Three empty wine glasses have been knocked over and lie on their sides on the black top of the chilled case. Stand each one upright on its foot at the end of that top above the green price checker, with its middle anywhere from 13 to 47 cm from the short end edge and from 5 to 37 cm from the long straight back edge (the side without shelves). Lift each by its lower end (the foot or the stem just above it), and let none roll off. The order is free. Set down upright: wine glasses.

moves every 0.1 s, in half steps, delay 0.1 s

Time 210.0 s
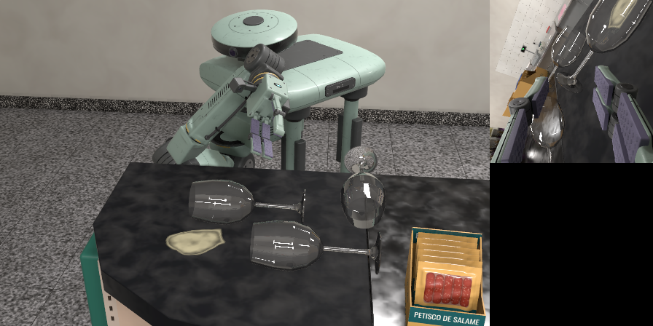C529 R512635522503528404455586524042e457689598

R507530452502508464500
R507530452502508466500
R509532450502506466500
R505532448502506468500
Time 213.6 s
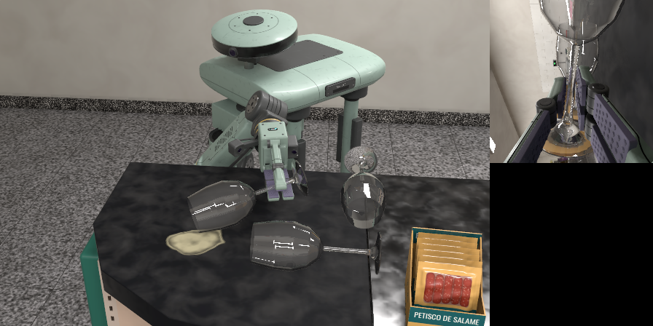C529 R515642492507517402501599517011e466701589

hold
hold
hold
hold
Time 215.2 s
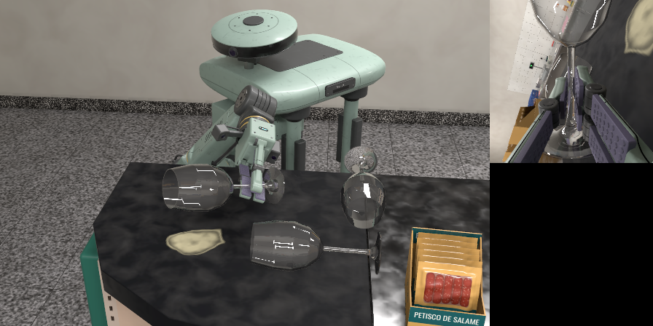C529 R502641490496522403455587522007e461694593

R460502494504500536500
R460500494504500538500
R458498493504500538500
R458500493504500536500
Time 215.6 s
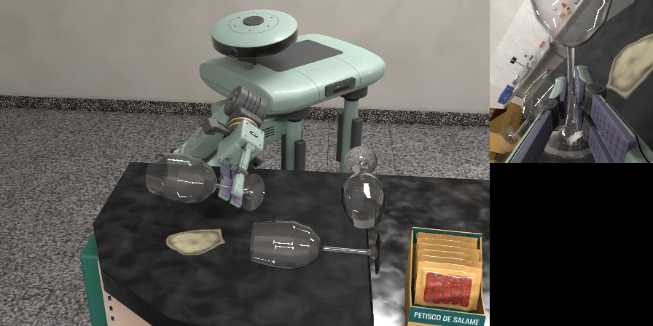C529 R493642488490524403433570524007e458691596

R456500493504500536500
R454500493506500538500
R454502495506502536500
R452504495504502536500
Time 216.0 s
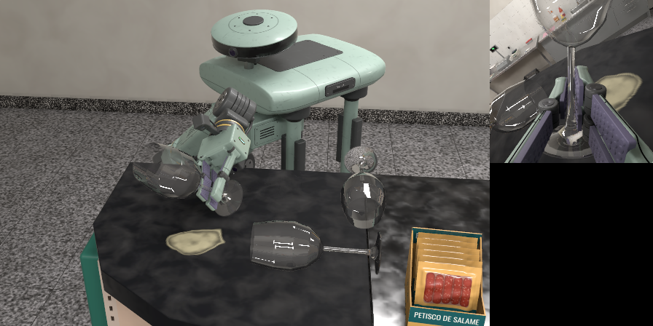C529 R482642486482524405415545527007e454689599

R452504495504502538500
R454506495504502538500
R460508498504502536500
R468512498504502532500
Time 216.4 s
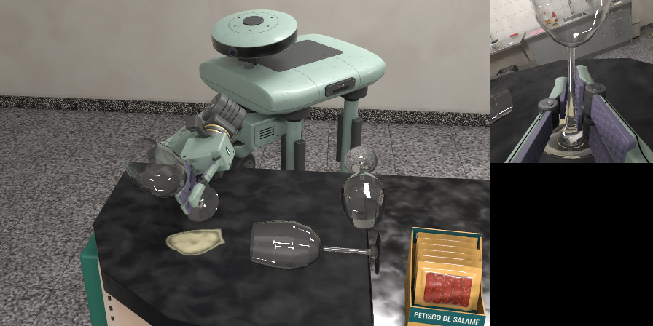C529 R474644485476521405407523529007e450689601

R476512499502502528500
R486510499503500522500
R492508500501500516500
R496506500501500510500
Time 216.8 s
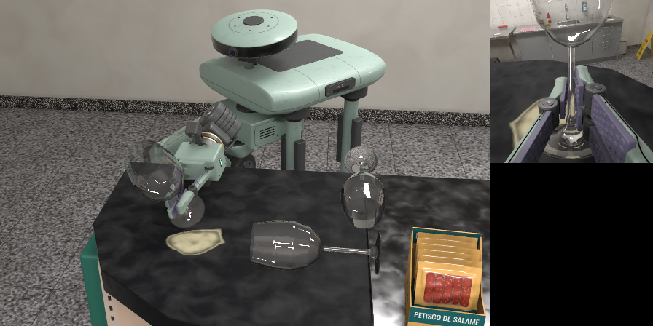C529 R470646485472518406405506530007e446689603

R498506500502500508500
R498504500500500508500
R500504502500500506500
R502506508
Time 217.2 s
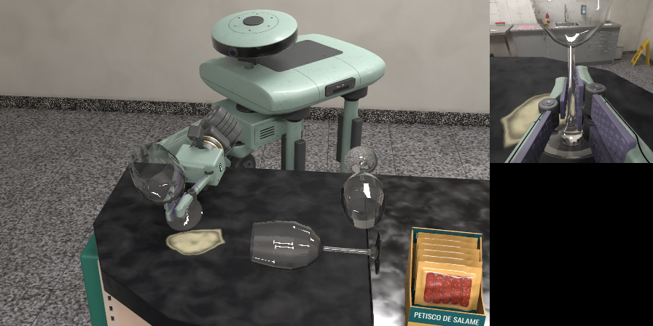C529 R469647485471517406405500530007e445689603

R505510516
R505516520e484512503
R505520518
R505526518
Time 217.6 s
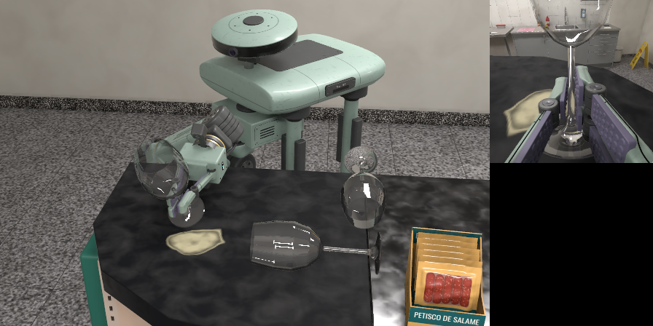C529 R471647489471515406405501530008e442691604

R505528518
R503530512
R502528506
R500526500
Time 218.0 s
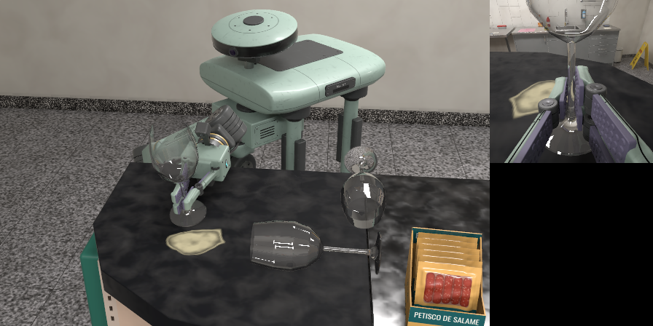C529 R472649494471515405404500529008e439692606

hold
hold
hold
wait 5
R496520496
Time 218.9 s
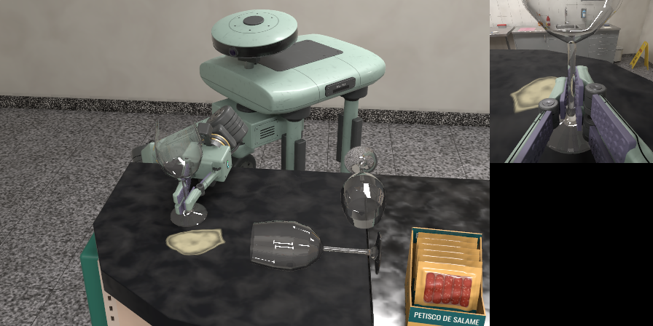C529 R472650494471515406404500529007e439692606

R498524500508502498500
R500524504
R498520502508500498500
R498518504
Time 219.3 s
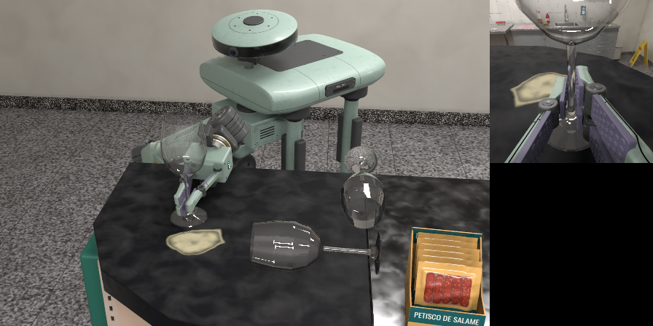C529 R473651495471517406405500530007e439692607

R500518506
R500518502504502498500
hold
hold
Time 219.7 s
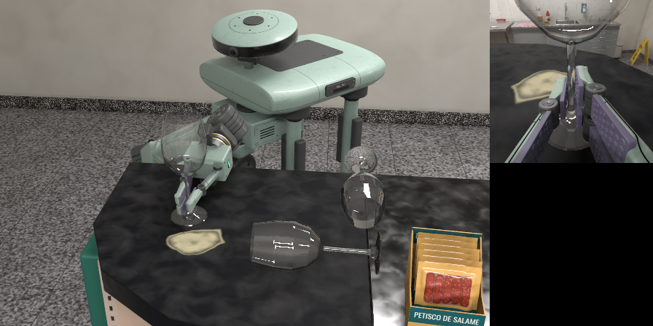C529 R473651496471518406404500530007e438692607

R500508500502500500500
R500502502500500500522
R500500502
hold
R500498500
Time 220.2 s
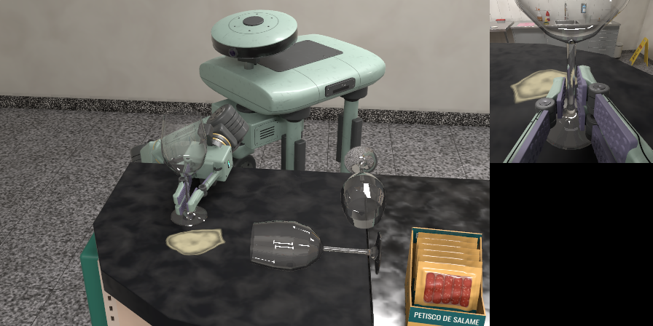C529 R473651497471518406404500530024e438692607

hold
hold
R502500502
R503498514504496494500
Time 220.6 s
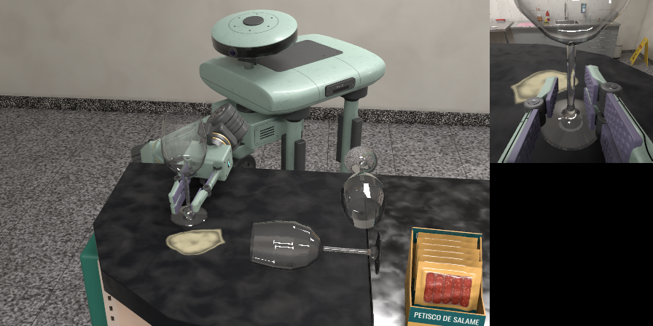C529 R473651497471518406404500530029e438691607

R506494526511490487500
R510488537515486481500
R513484543519484477500
R522484541520484475500
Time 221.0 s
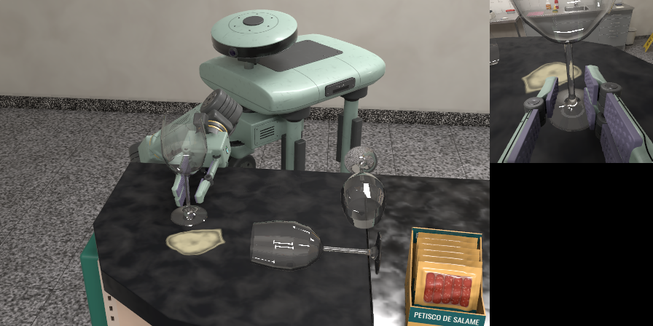C529 R475649504482530406403509521029e437690609

R526486538520482473497
R536488530520482473500
R542490527522482473500
R551492523522482475500
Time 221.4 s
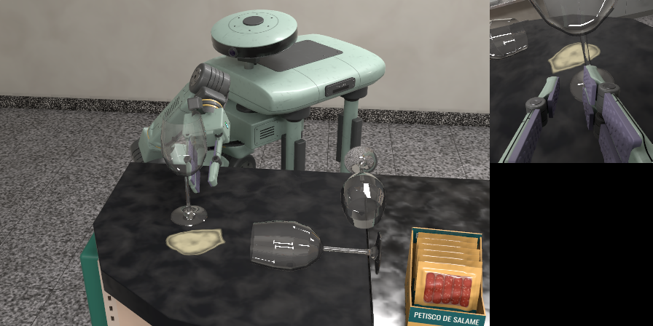C529 R482646511502546411404527511026e441687608

R557494519520480475500
R565496516520480473500e537496480
R567498514520480475500e541498476
R571500514520480475500e543496477
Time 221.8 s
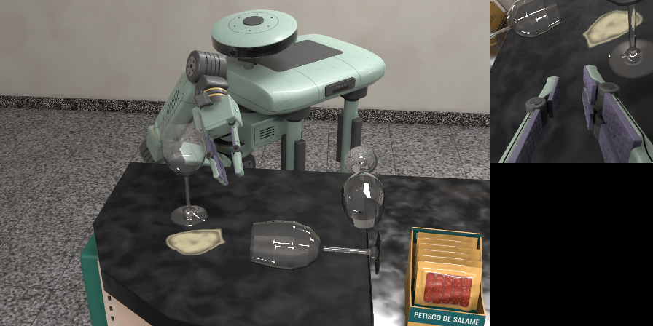C529 R496645515524556421410543502026e449685604

R575500515520480475500
R577502513520478475500
R577502511519478477500
R577502511519478477500
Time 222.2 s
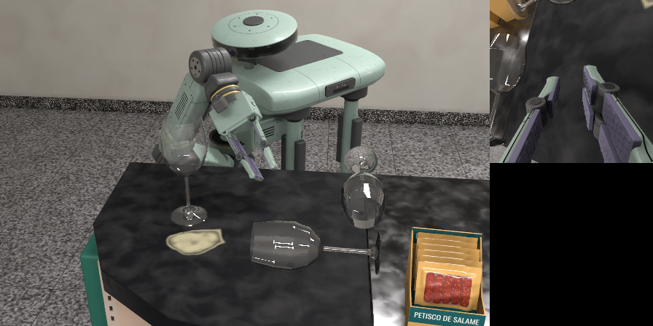C529 R512645518547560435419559496026e458684600

R576500511519480477500
R574502510521478477500
R570502510521478477500
R566502510519480477500
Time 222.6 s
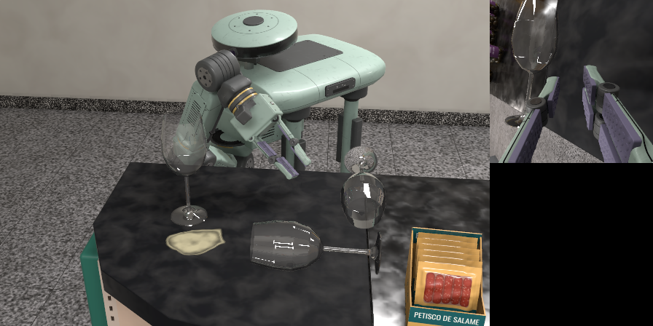C529 R528646520566559454431572495026e469683597

R561500512519480477500
R555500511521478477500
R549498513521478477500
R541498513521480479500
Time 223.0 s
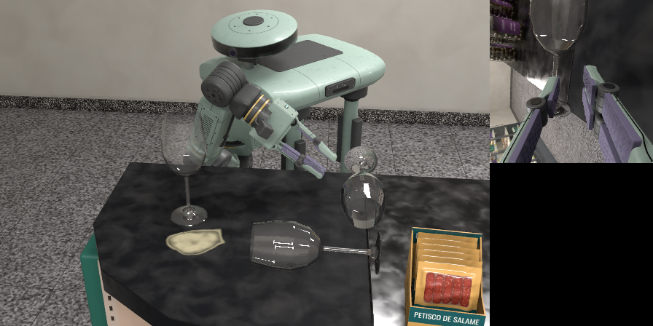C529 R540645523581552474445584497026e478683595

R531500510519484481500
R522500505515486483500
R516504501513490487500
R510502503506494494500
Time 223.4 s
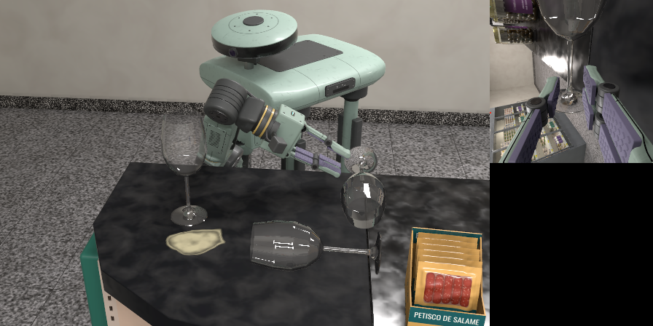C529 R546646524589544489456590503026e484681596

R502500500502498498500
hold
R500500500
hold
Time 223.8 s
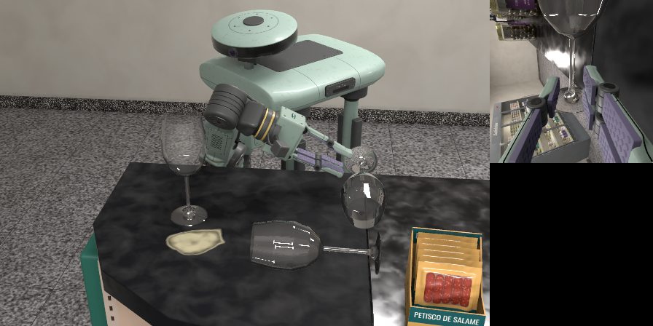C529 R546646524590543490457590503026e485680596

hold
R520510497
R540522496500498500500
R548526495
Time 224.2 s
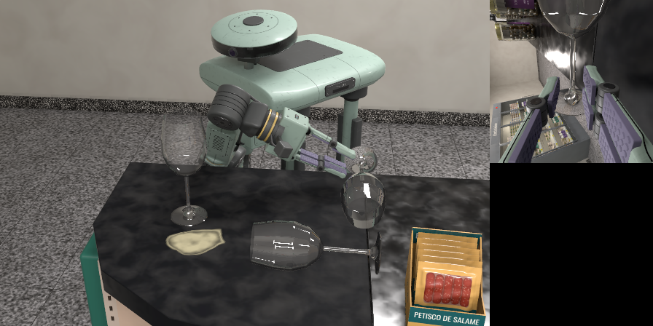C529 R550648524590543491457590503026e486684594

R540520496
R530514498
R522512497
R514506497
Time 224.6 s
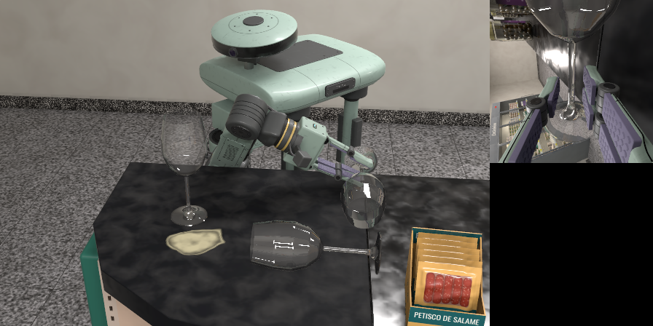C529 R558652523590543491457590503026e487688592

hold
hold
R498500500500500500474
hold
hold
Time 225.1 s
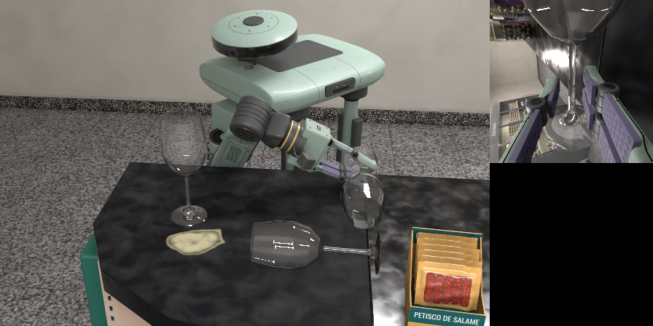C529 R558652523590543491457590503024e488688592

hold
hold
hold
hold
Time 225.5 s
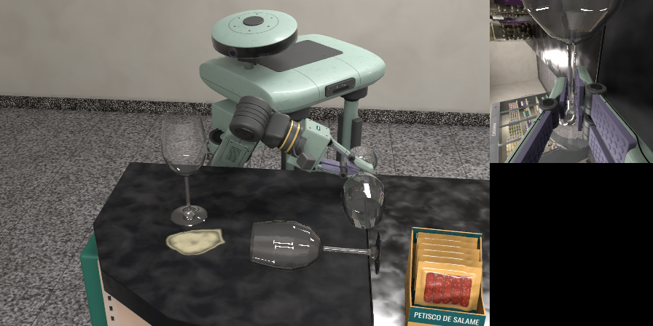C529 R558652523590543491457590503007e488688592

hold
R502498500
R504488502498500496500
R508476506499500490500
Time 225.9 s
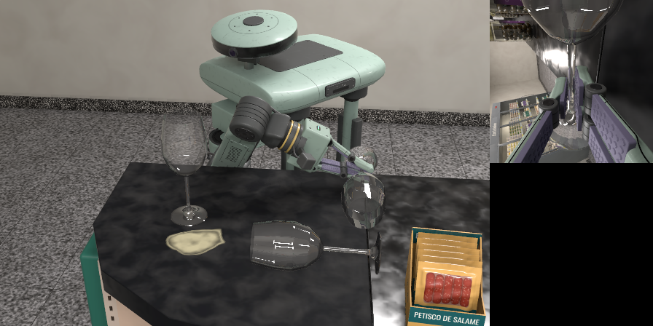C529 R558651523590542491458591503007e488687592

R509460517497500484500e493518490
R511450521497500482500e496520492
R507464514497500488500e498512496
R504486506e498504500
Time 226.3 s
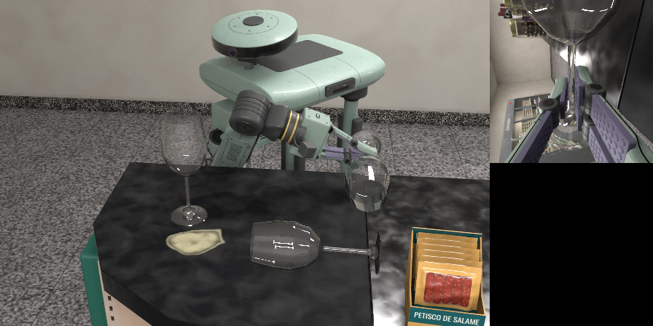C529 R560643526594533491467595501007e487690591

R500500500500500498500
hold
hold
R494496502490504505500
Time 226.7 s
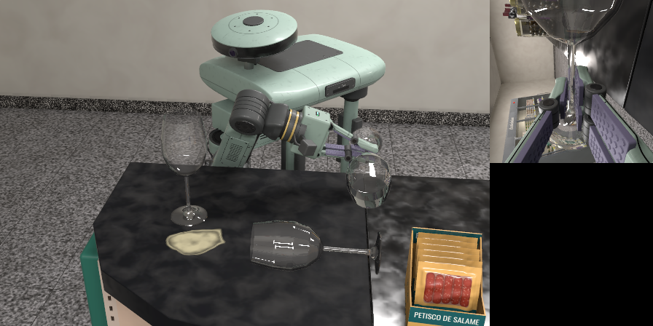C529 R560643526594532490468595501007e487691590

R486494499481508511500
R474494500475512513500
R462496502471514514500
R452498501469516516500
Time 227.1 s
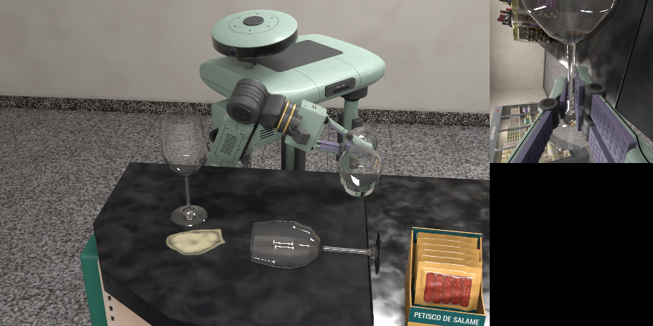C529 R555642526590537477460591489007e480692590

R448498503469514516500
R446500505469514516500
R442500505469514516500
R436496506469514516500
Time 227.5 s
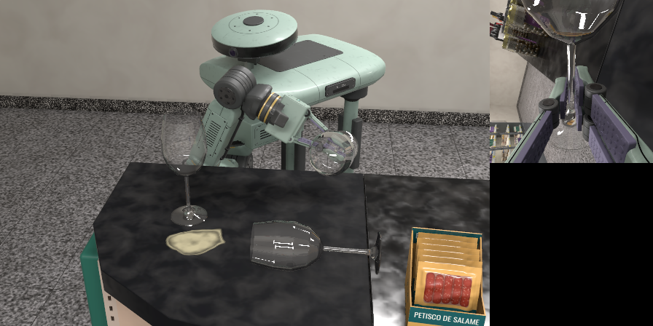C529 R543642527581540458447581474007e468695591

R435496508471514518500
R431498508471514518500e447512513
R425498508469514518500
R421496507471514516500
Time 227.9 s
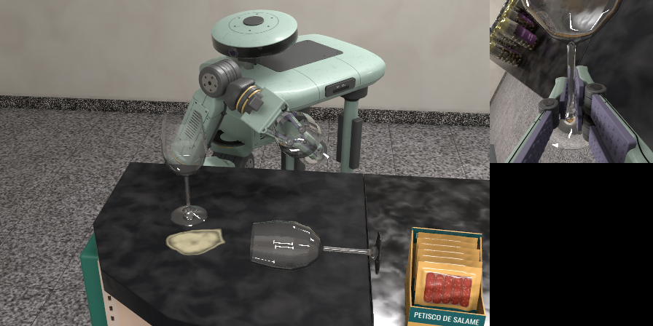C529 R526641529569538439433564463007e455698594

R417496509471514518500
R415496511471514518500
R409498511471514520500
R403502508471514520500e440528528
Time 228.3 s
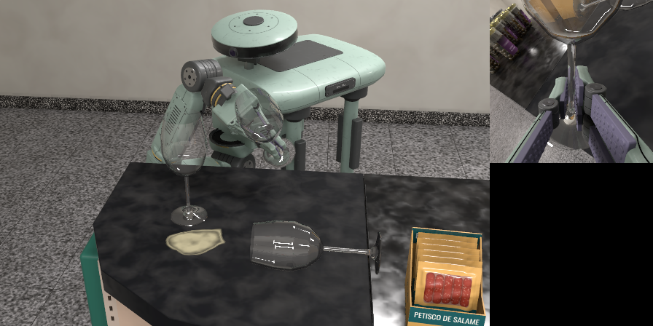C529 R510641531559532426422548459007e441702600

R399506506471514520500e442538529
R400512502473514518500e444544529
R404516500473514518500
R416520497471514518500
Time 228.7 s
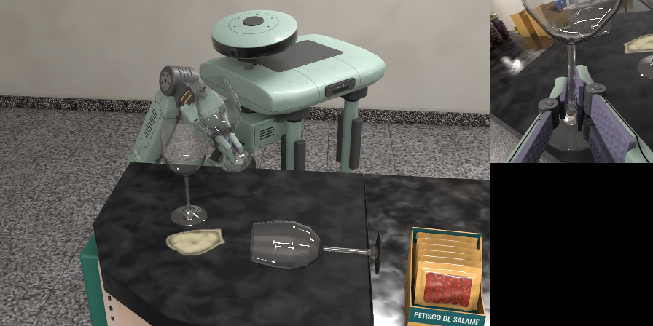C529 R488643532546523414413527460007e429711606

R428524496471514518500
R446524495475512517500
R466522496479510515500
R482516497483510511500
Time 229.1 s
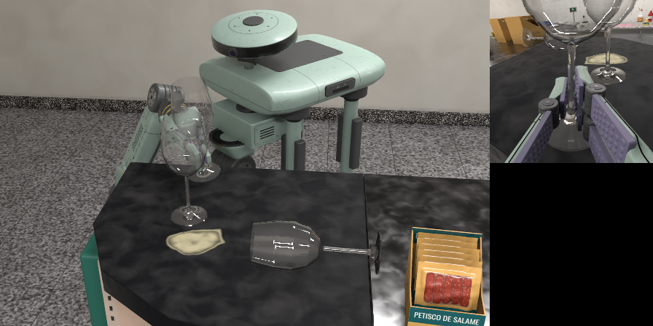C529 R476648531536510407407509465007e421722612

R490512497488508507500
R496508500492504506500
R498506500494502506500
R498504500494502504500
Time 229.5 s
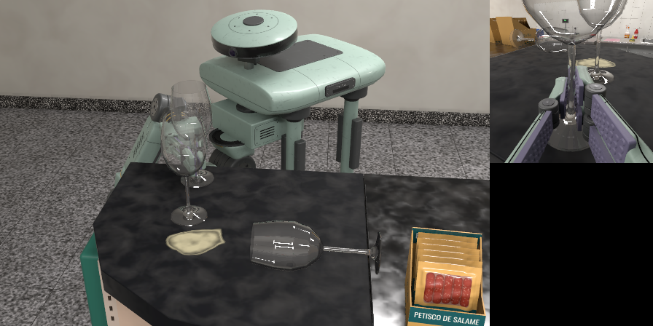C529 R475650530532505405405501468007e420726613

R500502500496502502500
R500502500498502502500
hold
hold
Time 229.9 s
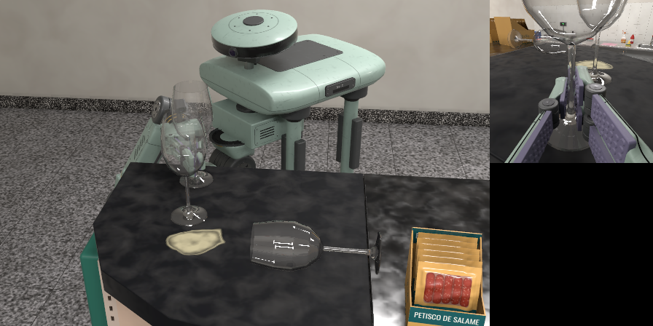C529 R475650531531503405405499469007e419727613

R500502500500500498522
hold
R500502500500500500500
hold
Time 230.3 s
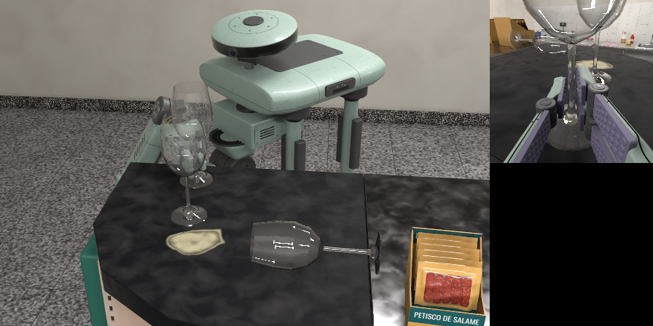C529 R475651531531503405405500469018e419728613

hold
hold
R495498514500502500500
R488494539500504502500e491496511
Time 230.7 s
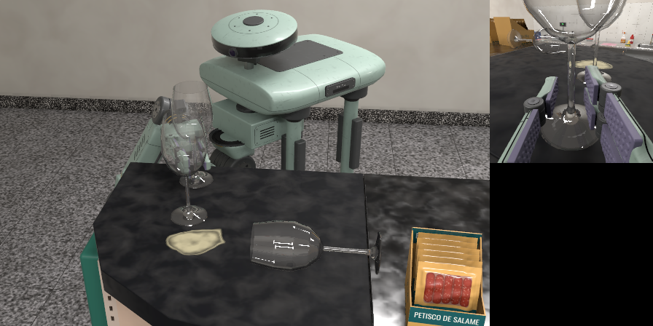C529 R474650531530503405405500470029e419727614

R486492559500508504500
R494494562502514506500
R511494549502516506500
R529496526502514504500
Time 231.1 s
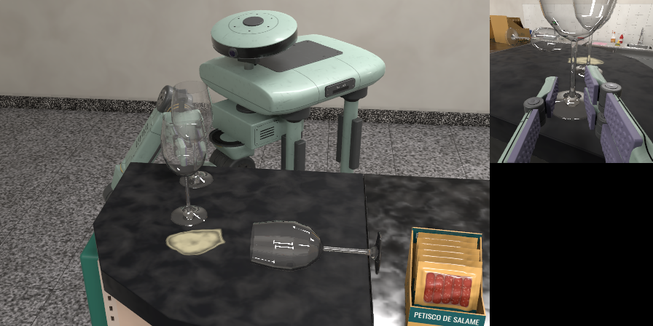C529 R473649544521504402402496478029e416723618

R552496499504510502500
R573494478506508502500
R586492461504508502500e549442457
R595492450504506500500e561444450
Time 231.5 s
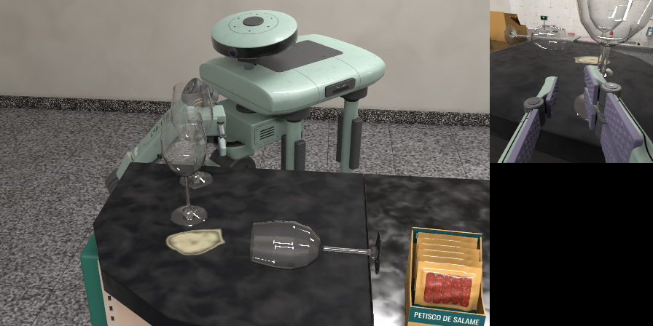C529 R488648540514507401401495485029e422712613

R592492441504502498521e563454452
R590492437504500498500e569458452
R586492435504500498500
R586494433502500496500
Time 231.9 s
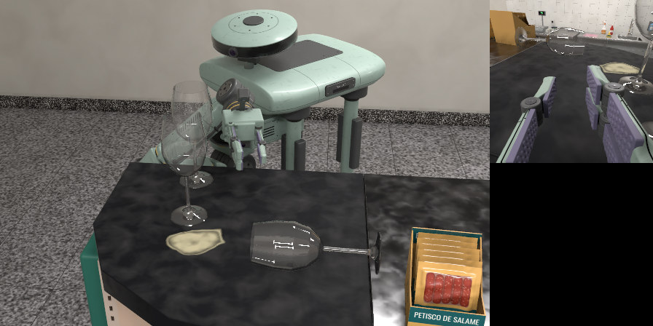C529 R507646527513511401401497487041e436703603

R586496429502500496500
R583496427504500498500
R581496423502500498500
R579498423502500496500e588486467
